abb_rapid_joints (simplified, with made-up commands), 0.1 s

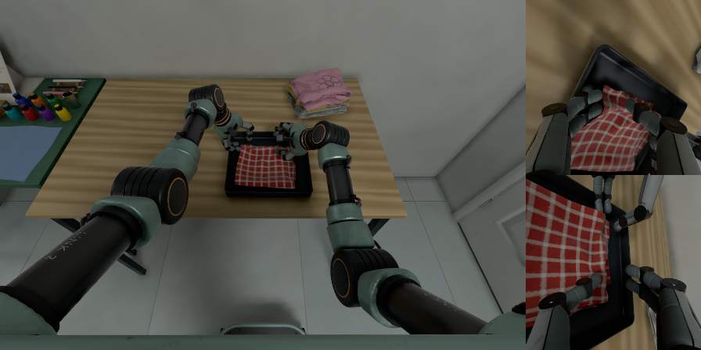R joints 26 -10 75 20 -63 -12, 689 -57 878, 57 46 -68, 76 0 65, 34, tips 0 -26 146, 12 25 147, -12 25 147. L joints 54 -9 33 12 -71 121, 713 68 852, 24 -32 -92, 41 -83 39, 31, tips 0 25 145, 12 -23 147, -12 -23 147. Torso joints 726. Base. Head 0 54. Camera 128 0 1478, 58 0 -81, 0 -100 0
T_ROB_R: MoveAbsJ [26.2,-10.0,75.0,19.6,-63.2,-11.7], v10, fine, tool0;
T_ROB_R: g_MoveTo 34.4;
T_ROB_R: Set_thumb [0.0,-26.2,145.9];
T_ROB_R: Set_index [11.5,25.3,147.0];
T_ROB_R: Set_middle [-11.5,25.3,146.8];
T_ROB_L: MoveAbsJ [53.8,-9.1,33.3,12.3,-71.4,121.2], v10, fine, tool0;
T_ROB_L: g_MoveTo 30.9;
T_ROB_L: Set_thumb [0.0,24.6,145.5];
T_ROB_L: Set_index [11.5,-23.4,146.6];
T_ROB_L: Set_middle [-11.5,-23.5,146.7];
Set_torso [726.4];
Set_base [0.0,0.0,0.0];
Set_head [-0.1,54.3];

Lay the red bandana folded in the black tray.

T_ROB_R: MoveAbsJ [26.7,-9.8,75.8,19.4,-65.2,-10.7], v50, fine, tool0;
T_ROB_R: g_MoveTo 32.8;
T_ROB_R: Set_thumb [0.0,-26.0,145.9];
T_ROB_R: Set_index [11.5,24.5,147.0];
T_ROB_R: Set_middle [-11.5,24.6,146.9];
T_ROB_L: MoveAbsJ [54.2,-9.1,33.7,11.1,-72.6,122.2], v50, fine, tool0;
T_ROB_L: g_MoveTo 31.1;
T_ROB_L: Set_thumb [0.0,24.2,145.4];
T_ROB_L: Set_index [11.5,-23.3,146.6];
T_ROB_L: Set_middle [-11.5,-23.3,146.7];
Set_base [-0.2,0.0,0.0];
